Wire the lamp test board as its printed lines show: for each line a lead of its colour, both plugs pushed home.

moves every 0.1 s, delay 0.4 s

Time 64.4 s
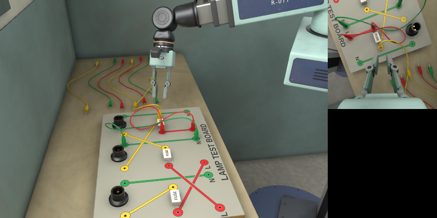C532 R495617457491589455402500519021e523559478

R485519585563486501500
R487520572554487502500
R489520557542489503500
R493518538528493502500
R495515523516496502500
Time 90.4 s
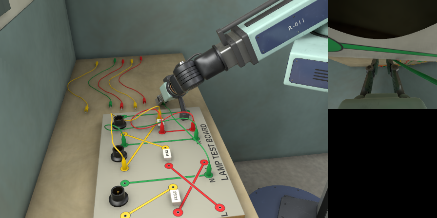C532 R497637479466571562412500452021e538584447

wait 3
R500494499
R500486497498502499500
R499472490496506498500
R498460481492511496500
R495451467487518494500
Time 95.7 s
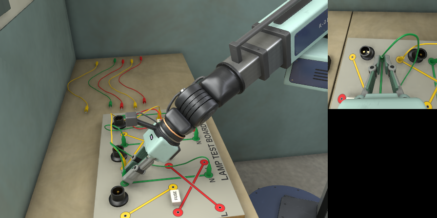C532 R478627378433573485479500598011e535577400

R500505500
R500502500
R500501500
hold
hold
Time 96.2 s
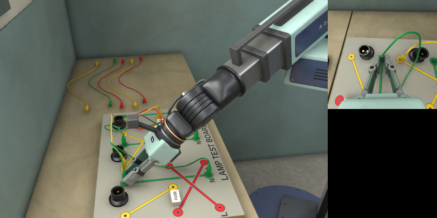C532 R478628378432571485479500598011e536579400

R500500500500500500500
hold
hold
hold
R500500500500500500510
R500500500500500500506
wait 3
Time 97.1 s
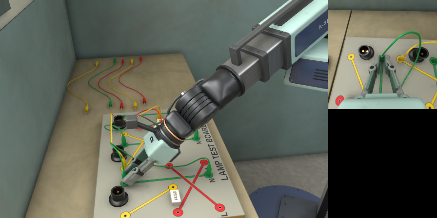C532 R478628378432572486480500598011e535578400

R499496500
R499492500500500499500
R498487500
R498485499
R498488499
hold
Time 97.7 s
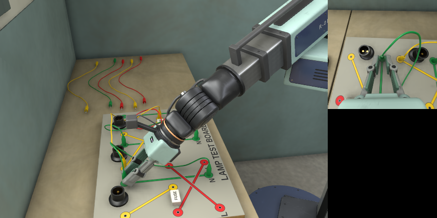C532 R478628378432572486480500598017e535578400

hold
R500499500500500500483
hold
hold
hold
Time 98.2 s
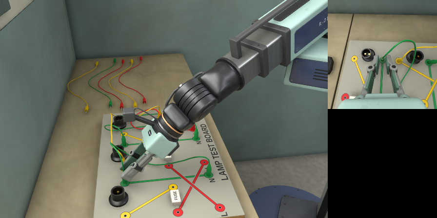C532 R477623378433573486480500598017e535574400

hold
hold
R499503500
R499504500
R500506500
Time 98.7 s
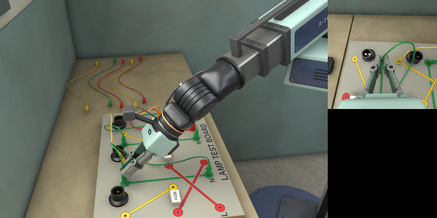C532 R477623378433573486479500598005e535573400

R500509500
R500513500
R499514500
R499513500
R499513500
hold
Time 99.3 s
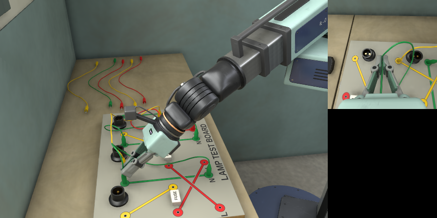C532 R478623378432572486479500598002e535574400

R498508500
R498503500
R498502500
hold
hold
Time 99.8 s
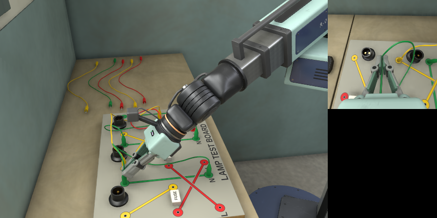C532 R478624378431571485479500598002e536575400

R500500500500500500500
hold
hold
hold
R500501500500500500514
hold
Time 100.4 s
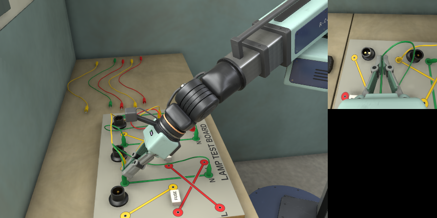C532 R478624378433573486479500598002e536574400

hold
hold
hold
hold
R500494500
R500487501501500499500
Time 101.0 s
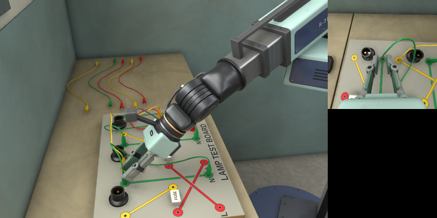C532 R478624378433573486479500598020e536574400

R503475506501502498500
R505467513501505495503
R507465528501511490500
R506468544502516483500
R504478561501523476500
R502488573500528471500
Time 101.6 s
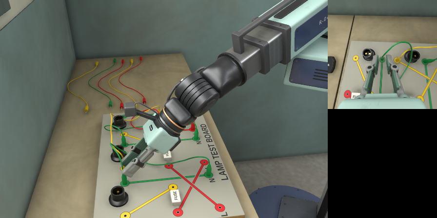C532 R478621379433573486480500598020e536571400

R501495580498532467500
R500499584495533466500
R500500585492534466500
R500501585489534466500
R500502584486534467500
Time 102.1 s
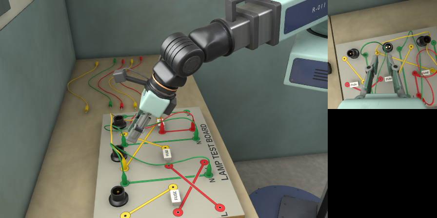C532 R480609399454589502506501600023e530556408

R499504583483534469500
R499507583480534471500
R499510582478533473500
R498513581476533476500
R498516580474532478500
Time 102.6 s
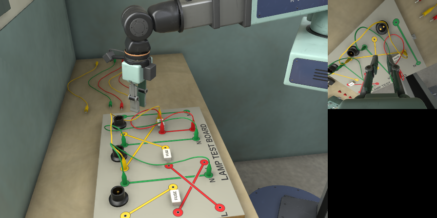C532 R481609432499600499550501587023e507550433

R498519579472532481500
R497522578471532484500
R497525574471531487500
R497527568473528490500
R497528555477523493500
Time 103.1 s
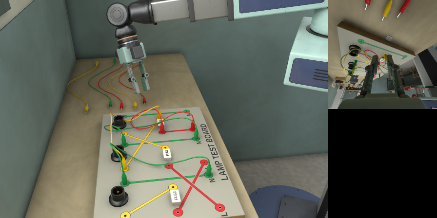C532 R480614464525589462583501556023e491558477

R498527541482518495500
R499522524488512497500
R500517511
hold
hold
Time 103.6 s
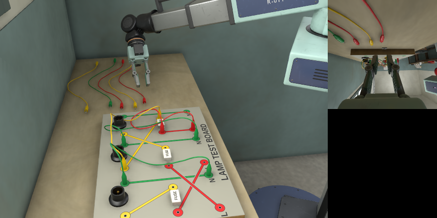C532 R479624490515564425598500520023e492578520

hold
hold
hold
hold
hold
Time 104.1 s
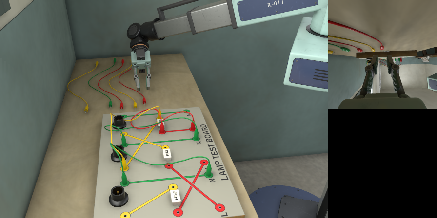C532 R479629495510557419599500512023e494588530

R500503496
R501506492500501500500
R501512487
R502516484500502500500
R502519484
R502518487
R501514492
R501509496500501500477
R500505498
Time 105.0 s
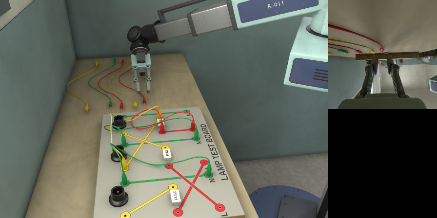C532 R479631492509558419599500511023e495591527

hold
hold
R500501500
R500501500500499500500
hold
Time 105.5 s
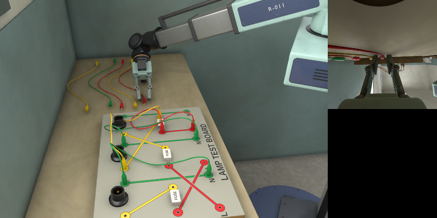C532 R480637488508557419600500510023e496595524

hold
hold
R501495499
R501487498501500500500
R504473491504499501500
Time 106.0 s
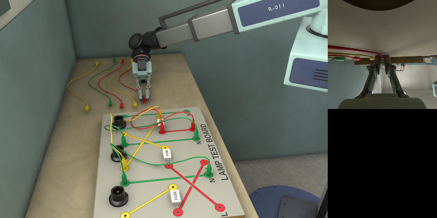C532 R480637488508557418600500510010e496595524

R508461482508498501500
R513453468514496502500
R518449457519495503500
R522449446523494504500
R525452440526494504500
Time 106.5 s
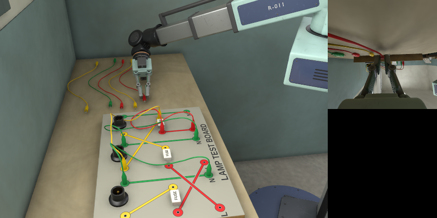C532 R480633487508559420599500510010e496592523

R527458434528493505500
R527464432530493506500
R528472430531492508500
R528479429531492509500
R529486430530492509500
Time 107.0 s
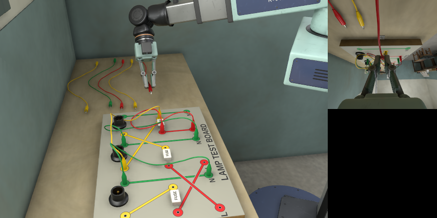C532 R487613468511579440598500518010e504566499

R529492432529492509500
R529498435529492510500
R529502437528491511500
R530506438528491511500
R533510439527491511500
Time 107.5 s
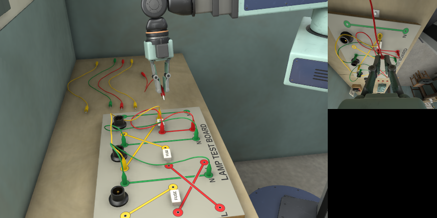C532 R498604441506598480596500528010e518547458

R535513440527490512500
R537517440526490513500
R538521441526489513500
R535526448522490512500
R529529458518492510500
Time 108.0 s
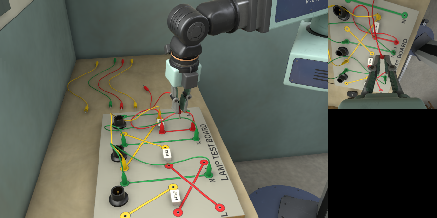C532 R510606416492598519592500539010e535547420

R520530473512495507500
R512529484507497504500
R505523493
R502517497
R500510499
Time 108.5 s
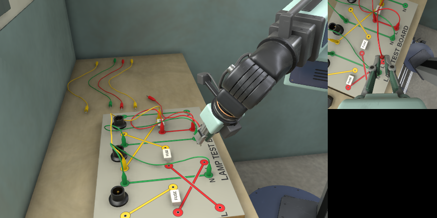C532 R523614396474586544586500550010e554559389

hold
R500502500
hold
hold
hold
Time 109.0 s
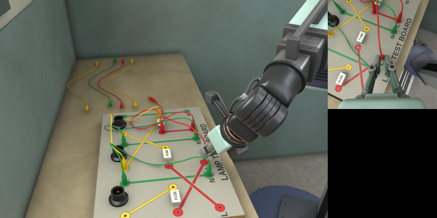C532 R526623392470582549585500553010e558568383

hold
R500501500
R500503500
R500505500
R500507500
R500507501
R500506501
hold
R500502500
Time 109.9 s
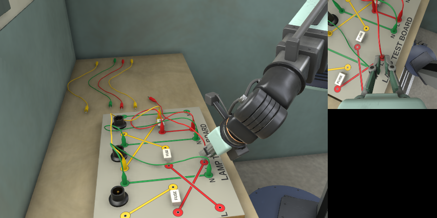C532 R526624392470582549585500553010e558569383

hold
hold
R500503500
R500505500
R500509500
R501512500
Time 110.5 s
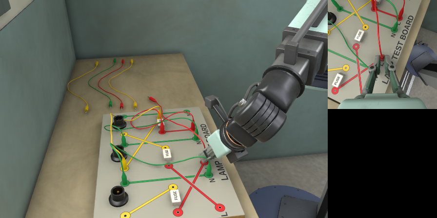C532 R526625392470582549585500553010e558571383

R500512500
R500511500
R500509500
hold
R500504500
